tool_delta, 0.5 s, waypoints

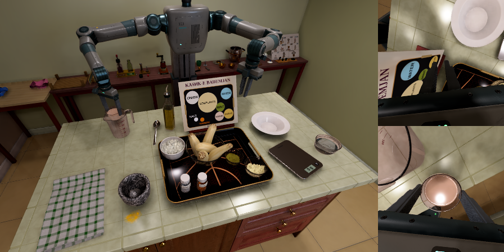R -500 698 978, 0 100 0, -91 0 42, 102. L 308 546 931, -5 100 6, 67 8 -74, 20. Base. Camera 777, -1 65 76, 100 1 0

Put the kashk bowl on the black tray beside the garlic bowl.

R561544357500501550490 L501500500500500500500 B500500500
